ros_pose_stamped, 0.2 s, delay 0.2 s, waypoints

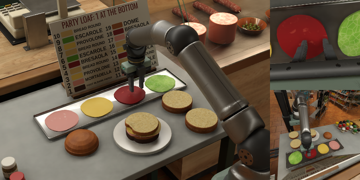R 27 -654 35, 0 0 -100, -100 0 0, 35. Camera 820 605 1070, -43 -69 -58, -84 53 -1
pose: {position: {x: 0.0271, y: -0.6539, z: 0.0347}, orientation: {x: -0.706, y: 0.708, z: 0.000, w: 0.000}}
gripper: {position: 0.0353}

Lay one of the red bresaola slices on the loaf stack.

pose: {position: {x: 0.0275, y: -0.6548, z: 0.0210}, orientation: {x: -0.706, y: 0.708, z: 0.001, w: -0.001}}
